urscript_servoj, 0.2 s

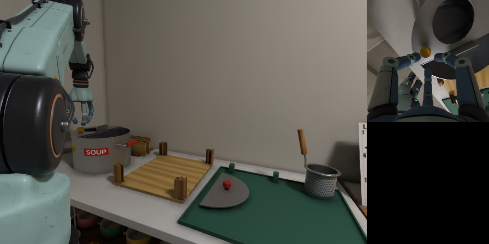R joints -44 46 58 -2 68 104, 471 465 1041, 3 8 -100, 51 -86 -5, 34, tips 0 -26 146, 21 12 146, -21 12 146. Torso joints 305. Base. Camera -135 -281 1200, 90 39 -17, 40 -92 3
servoj([-0.7667, 0.8059, 1.0074, -0.0359, 1.1800, 1.8096])
rq_move(195)
set_thumb([0.000, -0.026, 0.146])
set_index([0.021, 0.012, 0.146])
set_middle([-0.021, 0.012, 0.146])
set_torso([0.305])
set_base([0.000, 0.000, 0.0000])

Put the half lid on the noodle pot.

servoj([-0.7064, 0.7032, 1.1668, -0.0346, 1.1318, 1.7599])
rq_move(188)
set_thumb([0.000, -0.027, 0.147])
set_index([0.023, 0.013, 0.147])
set_middle([-0.023, 0.013, 0.147])
